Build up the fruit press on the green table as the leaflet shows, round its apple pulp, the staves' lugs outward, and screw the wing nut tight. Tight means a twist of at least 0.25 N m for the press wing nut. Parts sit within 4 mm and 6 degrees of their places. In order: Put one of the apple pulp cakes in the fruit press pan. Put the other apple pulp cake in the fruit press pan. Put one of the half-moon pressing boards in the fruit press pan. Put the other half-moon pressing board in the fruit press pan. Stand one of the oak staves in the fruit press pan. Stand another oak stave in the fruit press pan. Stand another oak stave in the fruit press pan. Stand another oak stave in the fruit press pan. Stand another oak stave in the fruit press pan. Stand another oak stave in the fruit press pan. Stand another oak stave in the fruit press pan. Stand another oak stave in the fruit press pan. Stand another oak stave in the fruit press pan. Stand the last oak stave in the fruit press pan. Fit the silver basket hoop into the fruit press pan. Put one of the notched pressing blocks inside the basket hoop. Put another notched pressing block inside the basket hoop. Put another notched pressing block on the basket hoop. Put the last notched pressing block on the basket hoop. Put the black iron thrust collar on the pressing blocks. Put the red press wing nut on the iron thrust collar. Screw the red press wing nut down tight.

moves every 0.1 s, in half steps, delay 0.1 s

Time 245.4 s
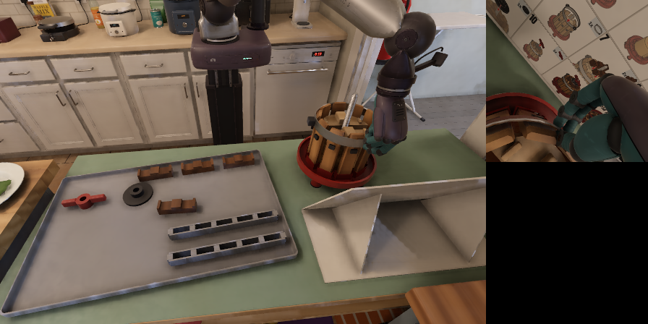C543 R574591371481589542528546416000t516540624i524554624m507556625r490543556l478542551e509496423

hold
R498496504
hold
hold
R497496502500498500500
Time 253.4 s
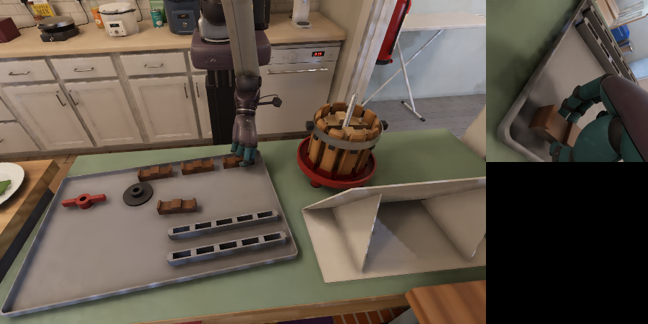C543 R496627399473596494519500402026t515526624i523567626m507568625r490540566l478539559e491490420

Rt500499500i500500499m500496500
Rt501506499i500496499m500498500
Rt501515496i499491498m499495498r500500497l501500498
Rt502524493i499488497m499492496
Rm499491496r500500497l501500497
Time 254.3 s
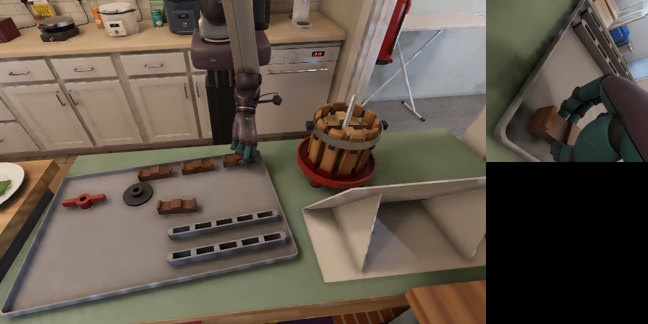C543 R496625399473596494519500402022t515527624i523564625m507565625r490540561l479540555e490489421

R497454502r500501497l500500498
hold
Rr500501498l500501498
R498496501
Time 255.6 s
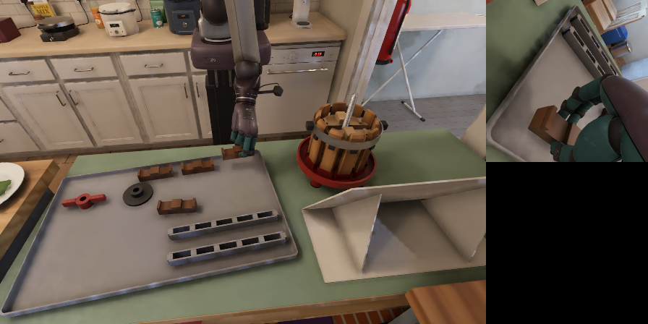C543 R496618399473596494519500402022t515527624i523564625m507565625r490542556l478541551e490480427

R544434500500476500500
R576396502500462500500
R597374504500452500500
R608360503500446500500e499402649
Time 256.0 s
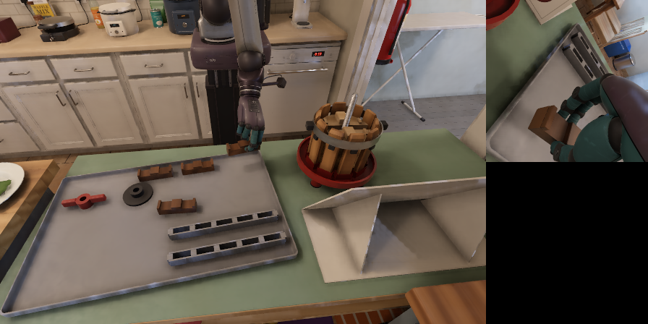C543 R503610398473596491530500405022t515527624i523564625m507565625r490542556l478541551e490473435

R611358504500444500500e498416652
R600372502500450500500
R586390502502456499500
R576404502502462499500
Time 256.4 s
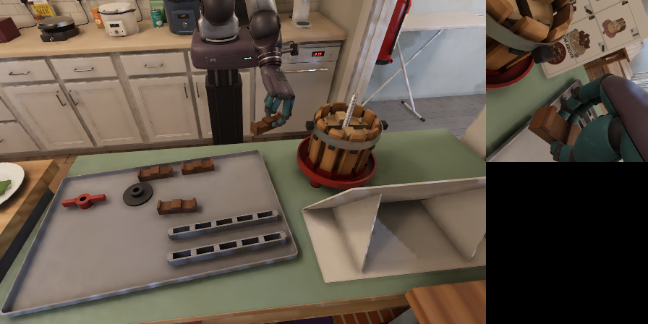C543 R520588398476596484557500418022t515527624i523564625m507565625r490542556l478541551e490458459

R573414502502462499500
R576422502500462497500
R578426503499460498500
R583428502499458498500
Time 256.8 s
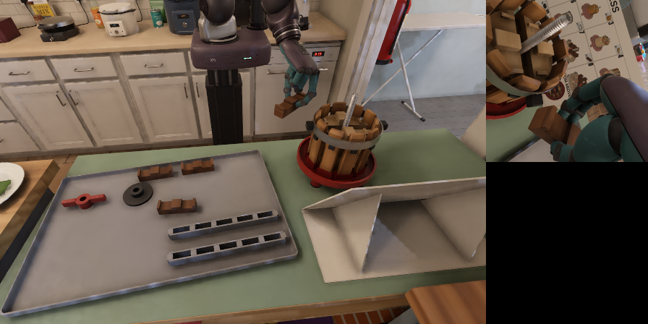C543 R535572398481596480575501434022t515527624i523564625m507565625r490542556l478541551e495454476

R599420500500450500500e511498526
R616416500500440500500e511502505
R633430500500432500500
R640456500500428500500
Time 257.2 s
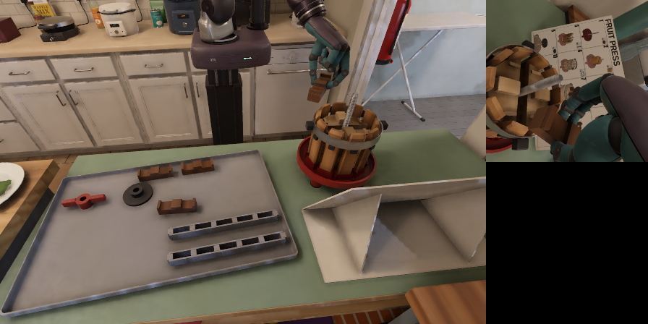C543 R552559397488596475591501459022t515527624i523564625m507565625r490542556l478541551e498454478

R629488501502434499500
R604516501500446497500
R566558502500464497500
R536596501
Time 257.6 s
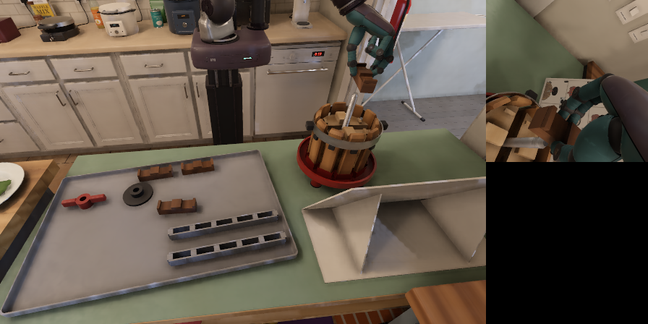C543 R573558396497596472600501493022t515527624i523564625m507565625r490542556l478541551e506459469

R513614501
R501610502
R497574502e507526445
R495540504
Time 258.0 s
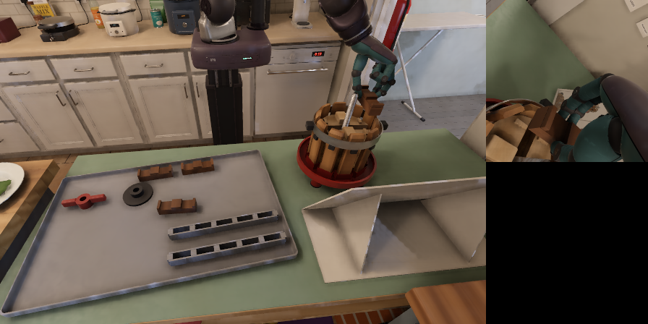C543 R576573396499596473600501498022t515527624i523564625m507565625r490542556l478541551e510463461

hold
hold
hold
hold
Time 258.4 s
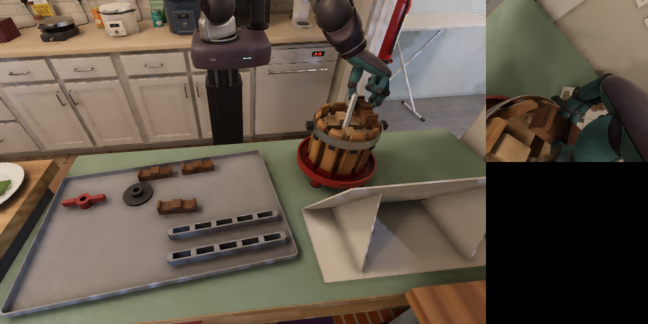C543 R576578397499596472600500498022t515527624i523564625m507565625r490542556l478541551e510465457

R493508497510504500500
R488520494520508500500
R488532494
R490538497512504499500
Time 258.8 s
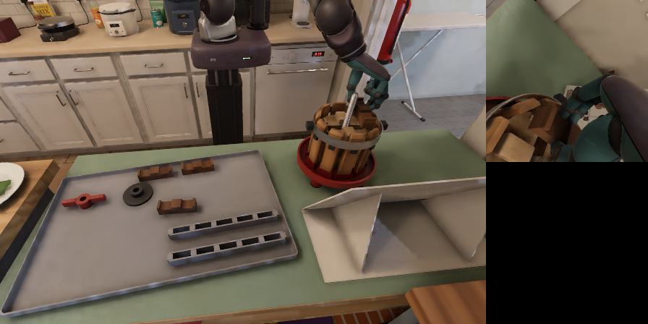C543 R575581396499598479600501496022t515527624i523564625m507565625r490542556l478541551e511466456

R493530500
R494518502
R494510502
R495508504
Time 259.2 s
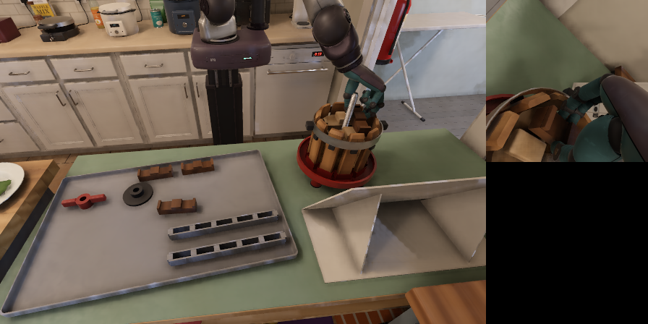C543 R574585396499598482600500495022t515527624i523564625m507565625r490542556l478541551e512469452

hold
hold
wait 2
R498498501
Rt502517495i499491498m499492497r500501500
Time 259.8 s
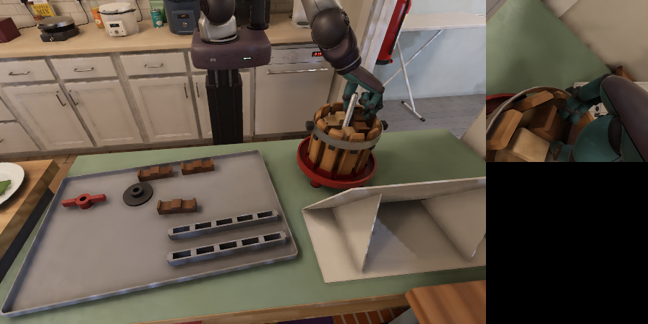C543 R574587396499598482600500495022t515527624i523564625m507565625r490542556l478541551e512469451

Rt501506499i500497499m500497499r500501500
Rt500499500i500501500m500501500r500499500
Rt500497500i500503500m500503500r500499500
Rt500497500i500504500m500504500
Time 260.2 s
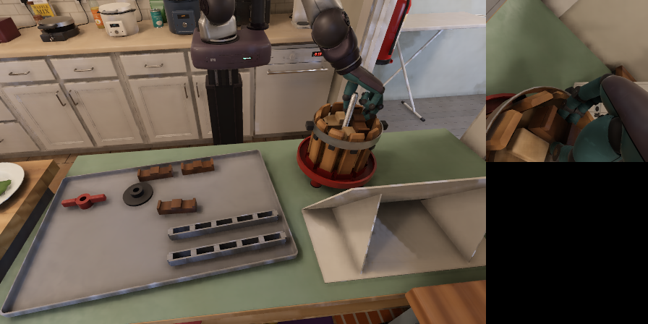C543 R574587396499598482600500495026t515525624i524566626m507566625r490542556l478541551e512469451

hold
Rt499498500m500501500
Rt499498500
R497492502t499497500i499501500
R497462502
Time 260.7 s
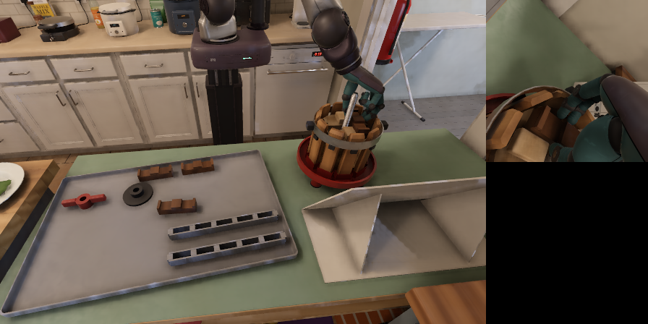C543 R574587396499598482600500495030t515524624i524569625m506569625r490542556l478541551e512469451

R496424501
R497382500t498498500
R493360500500502500500
R479372495498506501500
